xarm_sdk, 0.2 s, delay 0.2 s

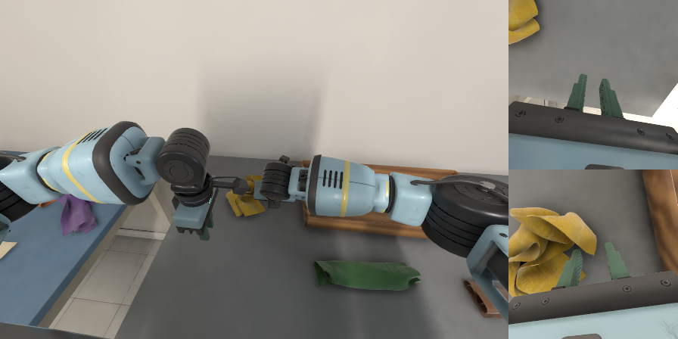R 583 -2 29, 50 1 -87, 1 -100 0, 36. L 393 147 122, 0 0 -100, -100 0 0, 22. Base. Head 7 41. Camera 170 10 514, 74 9 -66, 12 -99 0
right.set_servo_cartesian([582.7, -2.4, 29.4, -179.9, -29.9, 0.4])
right.set_gripper_position(280)
left.set_servo_cartesian([393.2, 147.1, 122.4, 179.8, 0.1, -89.8])
left.set_gripper_position(167)
base.move(0.0, 0.0, 0.0)
head.move(7.0, 41.4)

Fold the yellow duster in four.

right.set_servo_cartesian([595.1, -4.0, 18.9, -179.9, -29.9, 0.5])
left.set_servo_cartesian([393.2, 146.9, 122.4, 179.8, 0.1, -89.8])
base.move(0.0, 0.1, 0.0)
